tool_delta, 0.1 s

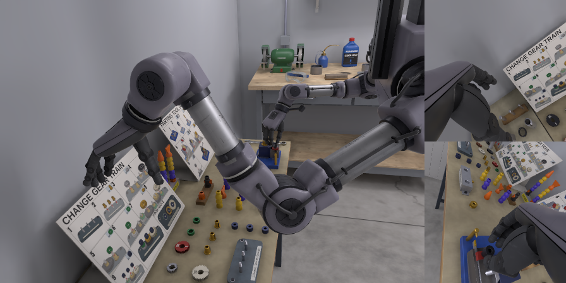R 223 654 1243, 0 100 1, -79 0 -62, 21, tips 15 29 124, 22 65 125, 5 65 125, -11 40 67, -27 38 60. L -186 323 515, 0 100 0, 96 0 -28, 96, tips 15 12 123, 26 -105 124, 5 -106 125, -16 -106 122, -40 -102 103. Base. Camera 759, -4 45 89, 100 8 0

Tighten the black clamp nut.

R500500506500501500501t500500500i500499500m500500500r500500500l500499499 L500500500 B500500500
